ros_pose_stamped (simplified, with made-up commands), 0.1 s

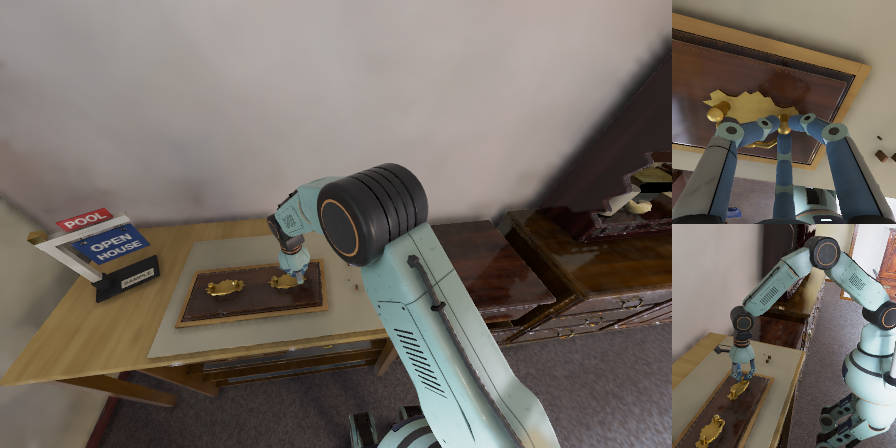R 465 287 61, 0 0 -100, -28 -96 0, 13, tips 0 -14 146, 12 7 147, -12 8 146. Base. Camera 53 202 724, 69 -7 -72, -10 -99 0
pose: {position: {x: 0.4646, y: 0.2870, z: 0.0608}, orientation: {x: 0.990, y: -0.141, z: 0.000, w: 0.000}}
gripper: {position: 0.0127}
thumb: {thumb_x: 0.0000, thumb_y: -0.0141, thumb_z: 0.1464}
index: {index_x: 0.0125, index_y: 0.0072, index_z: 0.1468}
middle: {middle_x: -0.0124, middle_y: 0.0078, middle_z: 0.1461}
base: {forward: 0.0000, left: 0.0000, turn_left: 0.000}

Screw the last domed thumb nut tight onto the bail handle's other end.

pose: {position: {x: 0.4637, y: 0.2873, z: 0.0608}, orientation: {x: 0.935, y: -0.356, z: 0.000, w: 0.000}}
gripper: {position: 0.0000}
thumb: {thumb_x: 0.0000, thumb_y: -0.0073, thumb_z: 0.1434}
index: {index_x: 0.0032, index_y: 0.0016, index_z: 0.1424}
middle: {middle_x: -0.0054, middle_y: 0.0021, middle_z: 0.1421}
base: {forward: -0.0001, left: 0.0000, turn_left: 0.000}
